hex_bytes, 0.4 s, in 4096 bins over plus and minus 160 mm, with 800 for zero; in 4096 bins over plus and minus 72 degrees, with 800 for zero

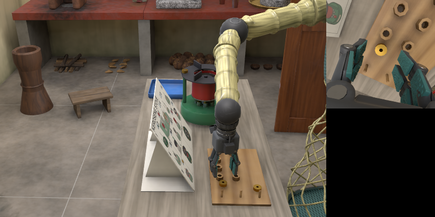R 198 858 1164, 0 100 1, 98 0 18, 60. Camera 943, -1 47 88, 100 2 0

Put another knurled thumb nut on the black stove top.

7F4812983800800800A7E
